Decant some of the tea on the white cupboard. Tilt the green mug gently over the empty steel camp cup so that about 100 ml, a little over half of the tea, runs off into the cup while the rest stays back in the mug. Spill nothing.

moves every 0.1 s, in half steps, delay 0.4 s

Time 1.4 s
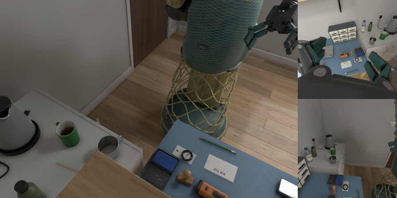C548 R591597396445547431442537572112e526524491

hold
R485504503
R461508503500498500500
R433512506503494499500
R411518507503492499500
R399520508503492499500
R398522509504492500500
R398524509504490500500
R398524509504490500500
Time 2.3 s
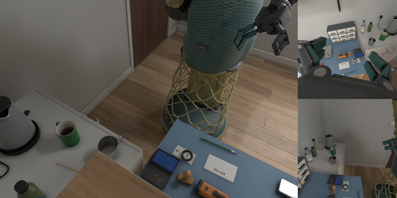C548 R581599397447548430440536571112e518524493

R397522508504490500500
R397522508505488498500
R399524508505486498500
R397526508504486500500
R398524507506486501500
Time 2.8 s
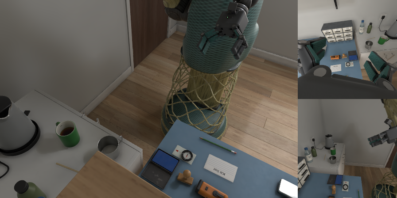C548 R553605400453550427433534566112e490529503

R400524506506486501500
R399526508506484501500
R398526507506484501500
R398526507506482501500
R399526505508482502500
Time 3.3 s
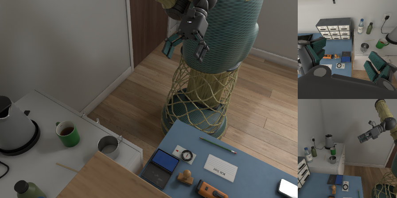C548 R524612402463554424425531558112e461541518

R399526505508480502500
R400526506508480502500
R400528506507480504500e449572570
R400530503507478504500
R398532502507476504500
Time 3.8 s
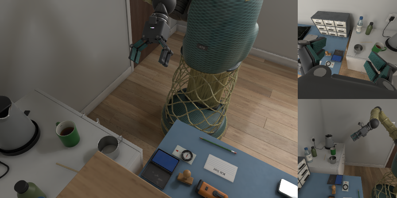C548 R496620404476559423415526547112e439558538

R400532503506476506500
R402532502506476506500
R402532500505474507500
R402534500504474509500
R402536500504472509500
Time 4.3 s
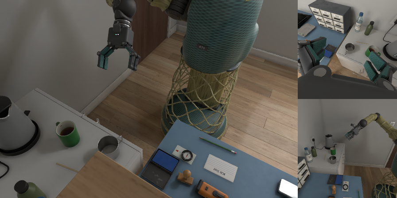C548 R468628405491564423407521529112e426577557

R402538498502470508500
R403542496500470509500
R404544494499468511500
R408546492497466510500
R415548489495466509500
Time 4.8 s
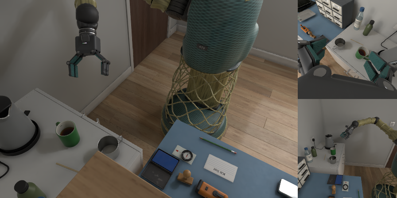C548 R441638405506567426401514505112e420591567

R420550487492466509500
R428552485492464507500
R437556481492464507500
R453562474491468504500
R470566467492472502500
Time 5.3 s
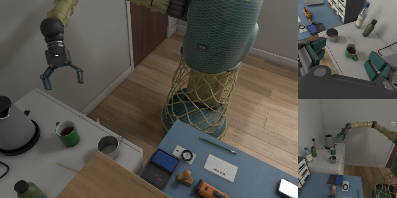C548 R416651403524566429404507473112e415608565

R486562467495480502500
R501548470
R508528482
R506508494
hold
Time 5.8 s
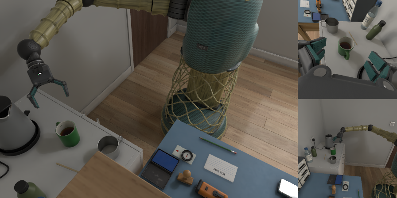C548 R403667397544562435416501445112e412621552

hold
hold
hold
hold
R503498499
hold
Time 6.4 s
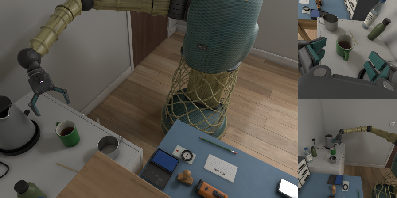C548 R403673394544561435417500444112e412625547

R503498499
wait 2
R509514492
R520532481
R526548474
R529554468
R530560467
R531558465
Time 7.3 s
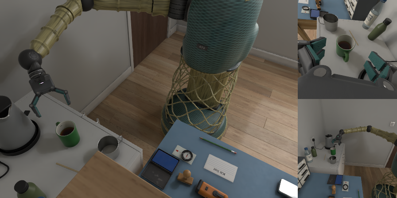C548 R405675393544562435417500444112e412625546

R530552467
R524542470501500503500
R518528476
R514516483
R508508491
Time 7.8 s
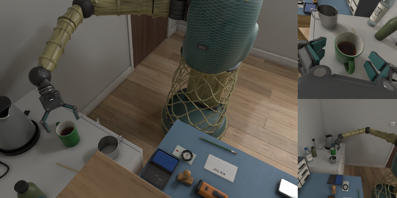C548 R412690384544562435417501444112e412631538

hold
hold
R502498501500500500460
R502498501500500500460
R502500501500500500460
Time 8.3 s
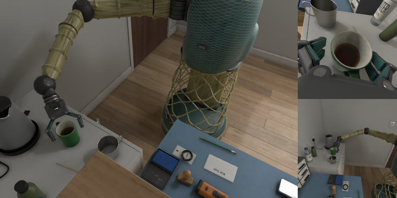C548 R416696379544562435417500444112e413633532

R502500501500500500460
R502502501500500500490
R501500498500500500490
R503500499500500500490
hold
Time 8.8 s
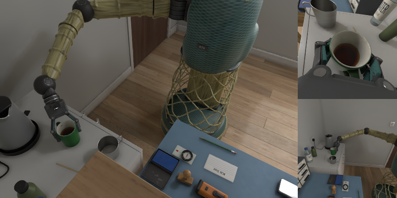C548 R416696379544562435417500444078e413633532

hold
hold
hold
R507486499
R514472499
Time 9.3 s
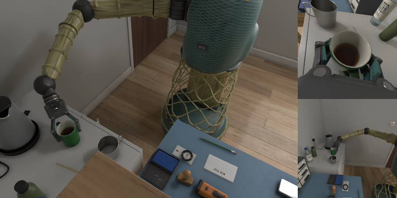C548 R416696379544562435417500444077e413633532

R528458500500502500500
R544452504500504500500
R562456505500508500500
R573460504502510501500
R580468504511510504500
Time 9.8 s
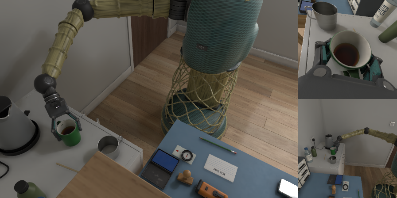C548 R418693379544562435417501444077e413632533

R580474504520510509500
R571480503527510513500
R558484503531508515500e536390444
R545488502531506515500
R538492501531504518500
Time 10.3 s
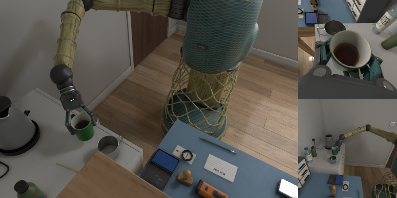C548 R436684380537566435413501451077e414620535

R533494498531504518500
R527492497532504516500
R523492497529502514500
R518494496525500512500
R511496497520500509500
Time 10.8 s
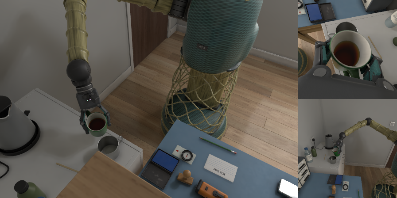C548 R449681380522586454409501458077e423594522

R506496497514500508500
R504496497509500505500
hold
hold
hold
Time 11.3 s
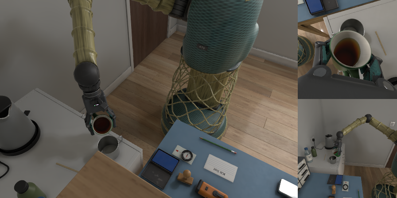C548 R454680380511596475409500459077e433582507

hold
hold
hold
R499498502
hold
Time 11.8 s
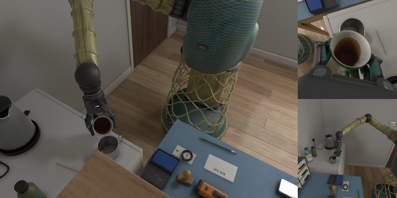C548 R454680379510597478409500459077e435581504

hold
hold
hold
hold
hold
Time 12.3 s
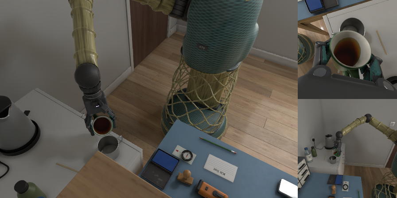C548 R454681379510597478409500459077e435581505

hold
hold
hold
R501494498505500503500
R503494495510500506500
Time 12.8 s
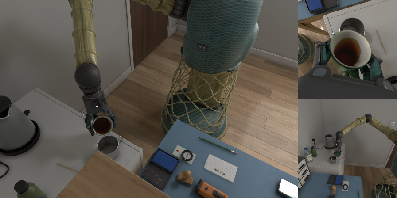C548 R454681379510597478409500459077e435581505

R504492493517500507500
R504492493518500508500
R505494491516500509500
R505496491516500509500
R504496493516500509500
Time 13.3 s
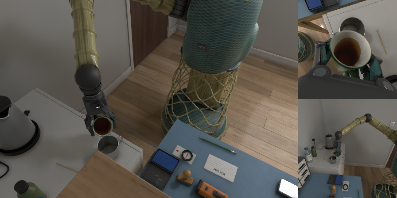C548 R454680379508598483409500459077e436580502

R506496494515500506500
R505496496515500506500
R501496498514500508500
R501498498512500507500
R500498500512500507500
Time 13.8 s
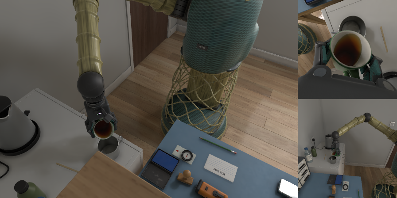C548 R455680377501600498409500459077e444578491

R502498501512500507500
R503498499510500506500
R501498498509500505500
R501498498511500504500
R503498499511500504500
